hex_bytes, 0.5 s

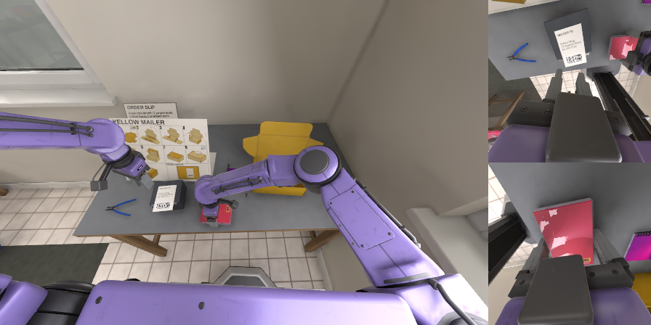R -120 677 259, 0 100 0, 4 0 100, 85. L -336 472 285, 0 100 0, 94 0 -33, 29. Base. Camera 693, 0 79 62, 100 0 0

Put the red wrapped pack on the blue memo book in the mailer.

6B08CD33E7F580E81A2D0800800800800800800B17800800800
